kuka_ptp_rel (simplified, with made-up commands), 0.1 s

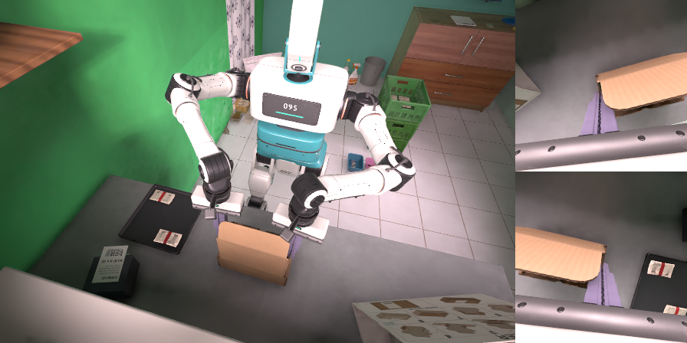R joints 115 12 -116 65 -63 79 39, 580 -85 174, 10 1 -100, 11 -99 0, 2. L joints 92 21 -74 71 -98 102 43, 576 126 175, 10 -1 -99, -9 -100 0, 2. Torso joints 310. Base. Camera 906 124 878, -63 -20 -75, -32 95 2

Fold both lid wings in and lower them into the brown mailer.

R: PTP_REL {A1 1.43, A2 1.54, A3 -0.73, A4 5.04, A5 -1.57, A6 -2.93, A7 4.86}
R: GRIP(0.0)
L: PTP_REL {A1 -0.45, A2 1.37, A3 -0.20, A4 4.35, A5 -1.23, A6 -0.77, A7 4.36}
L: GRIP(0.0)
